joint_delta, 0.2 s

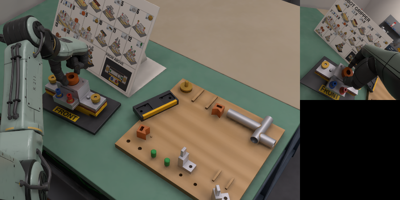R joints -27 17 96 -22 -82 34, 636 221 132, 1 0 -100, 99 -17 1, 20, tips 19 28 149, 20 81 150, 8 54 76, -13 52 68. Torso joints 807. Base. Camera 15 -265 819, 64 25 -73, 36 -93 -1

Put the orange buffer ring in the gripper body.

R500499496500505502485t501509499i501491498m500500501r500500500 B500500500
